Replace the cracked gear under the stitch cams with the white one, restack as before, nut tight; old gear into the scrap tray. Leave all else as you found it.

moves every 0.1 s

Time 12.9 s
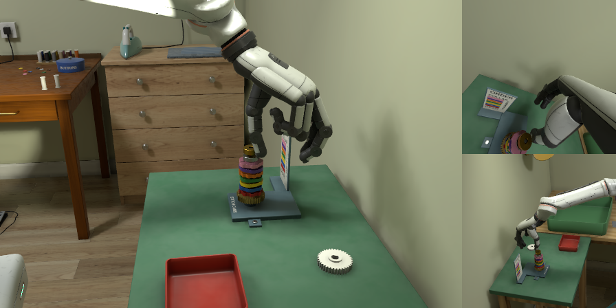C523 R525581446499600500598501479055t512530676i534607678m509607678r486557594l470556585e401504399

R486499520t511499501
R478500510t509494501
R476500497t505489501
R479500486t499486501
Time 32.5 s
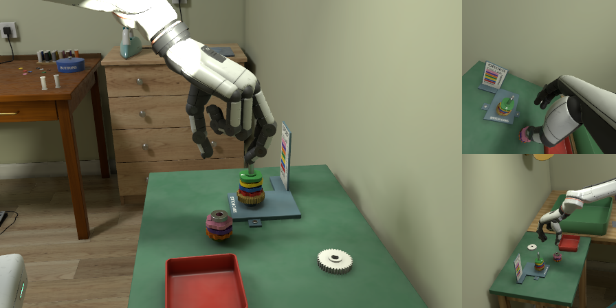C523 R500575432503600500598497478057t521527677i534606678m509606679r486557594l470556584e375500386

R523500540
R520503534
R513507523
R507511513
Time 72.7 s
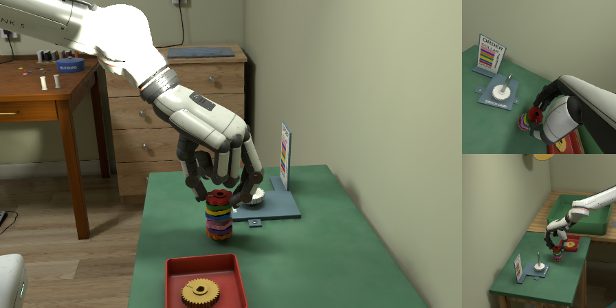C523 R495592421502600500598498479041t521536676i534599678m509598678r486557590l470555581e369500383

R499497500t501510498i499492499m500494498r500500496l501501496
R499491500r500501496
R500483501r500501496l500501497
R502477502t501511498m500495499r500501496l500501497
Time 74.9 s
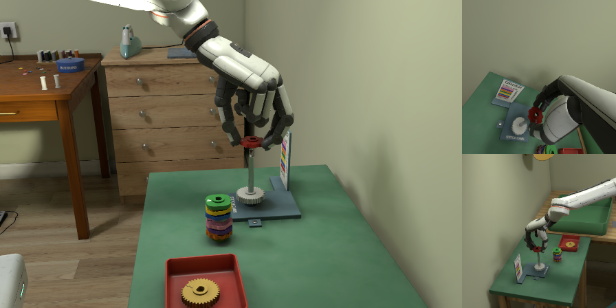C523 R510577448502600500598498479040t521536676i534597678m509597678r486561579l469559572e389501395

R498505499
R497510498
R498514499
R499516499
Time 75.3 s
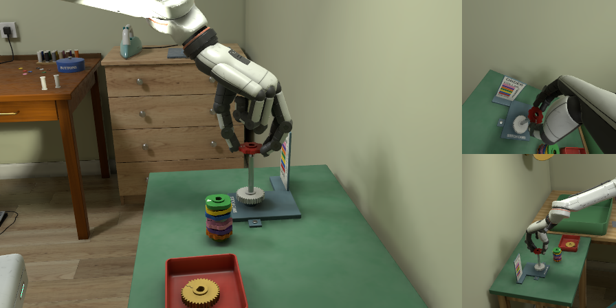C523 R509581448502600500598498479040t521536676i534597678m509597678r486561579l469559572e389501395

R500517499
R499518499
R499524499
R500530499
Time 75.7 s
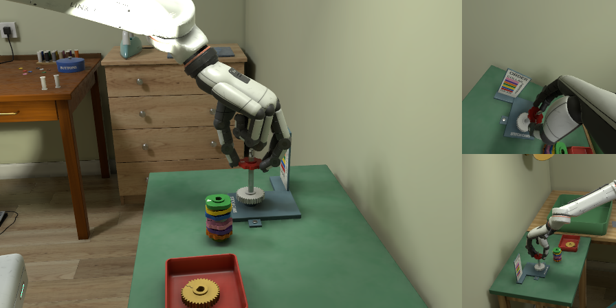C523 R509590448502600500598498479040t522536676i534597678m509596677r486561579l469559572e391501396

R500530499
R499526498
R499518498
R500510499t500509498i499495499m500497499
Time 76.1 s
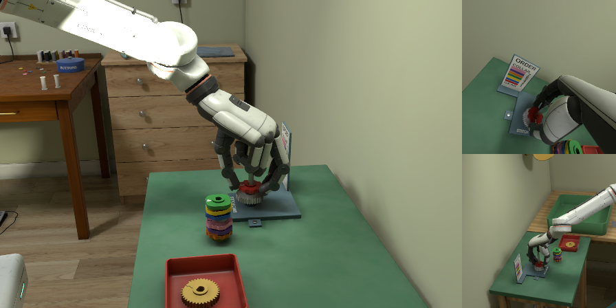C523 R509602448502600500598498479040t522535676i534597678m509596677r486561579l469559572e394502397

R500504499t500503500i500498500m500499500
Rt500499500i500501500m500501500
Rt500499500i500502500m500502500
R499501499t500499500i500502500m500503500
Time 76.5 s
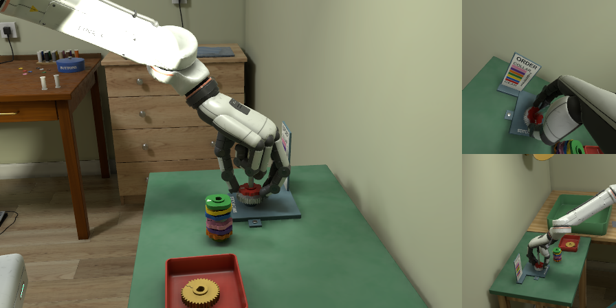C523 R509602448502600500598498479043t522533677i534598678m509597677r486561579l469559572e394502398

Rt500498500i500503500m500503500
Rt500495500i500505500m500506500r500499502l500499502
Rt500493500i500506500m500506501r500500505
Rt500495500r500498505l501497507
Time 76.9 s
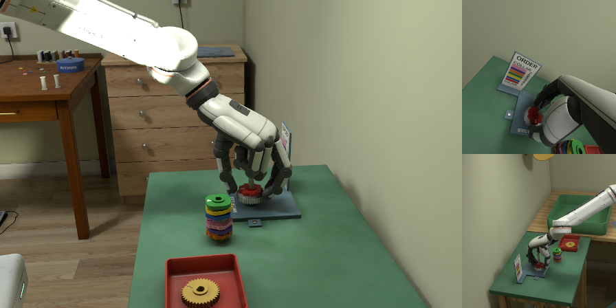C523 R509603448502600500598498479053t522529677i534604678m509603678r486560582l468558574e394502398

Rt500498500m500502500r500497509l501499504
Rm500501500l501498507
Rr500501505l501499506
Rr500500503
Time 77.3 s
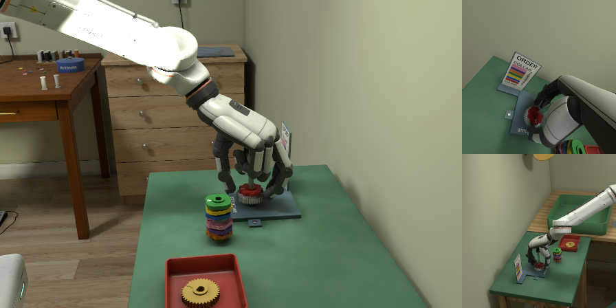C523 R509603448502600500598498479057t522527677i534606678m509605678r486558591l469556582e394502398

Rr500500503
Rr500499502
R499498499r500499501
R499490499l500500501
R500480499
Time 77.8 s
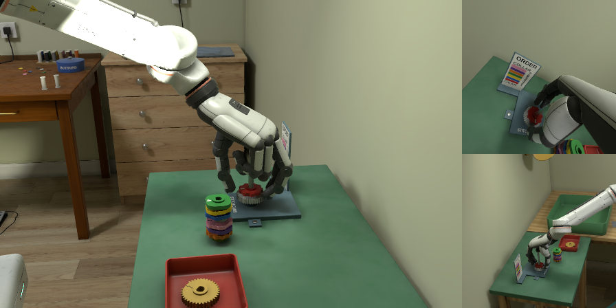C523 R509601448502600500598498478057t522527677i534606678m509605678r486557594l470556584e393502397

R500469499
R499461499
R499458499
R499461499
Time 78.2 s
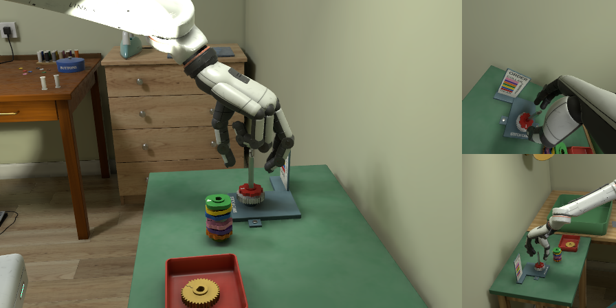C523 R509586448503600500598497478057t522527677i534606678m509605678r486557594l469556585e390501395

R500469499
R499478497
R494486489
R488491480
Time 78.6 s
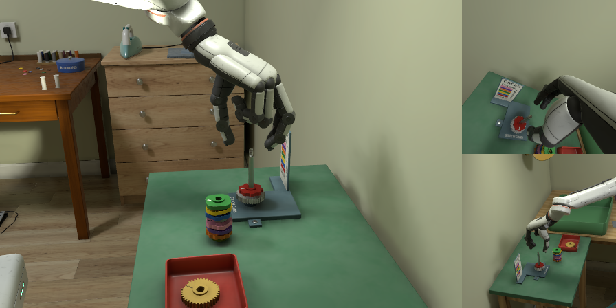C523 R508576446502600500598498479057t522527677i534606678m509605678r486557594l469556585e387500393

R482495469
R479497461
R477502458
R476509459
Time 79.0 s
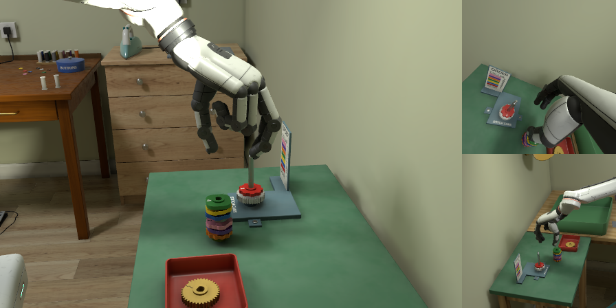C523 R500575431503600500598497479057t522527677i534606678m509605678r486557594l469556585e374500385

R481518468499501500500
R488523478
R494522489
R498516495
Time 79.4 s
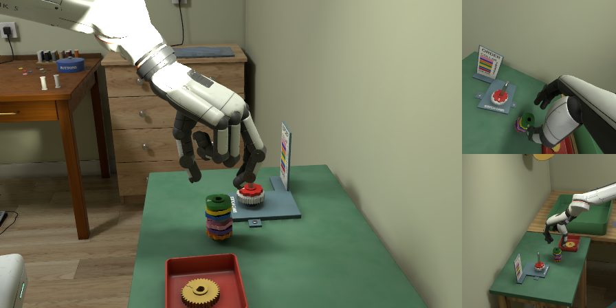C523 R494584421503600500598497478057t522527677i534606678m509605678r486557594l469556585e366501382

R500508499
hold
hold
hold
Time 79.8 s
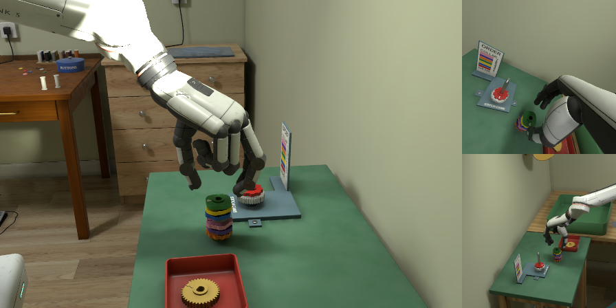C523 R494586421503600499597497478057t522527677i534606678m509605678r486557594l469556585e367501383

hold
R499510500
R499520500
R500526500
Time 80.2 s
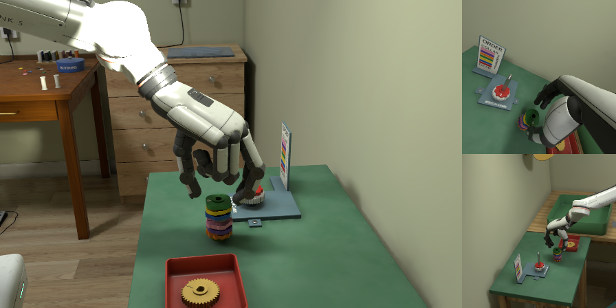C523 R494592421503600499598497478057t522527677i534606678m509605678r486557594l469556585e368500383

R500526500
R499520499
R499512499
R500505499
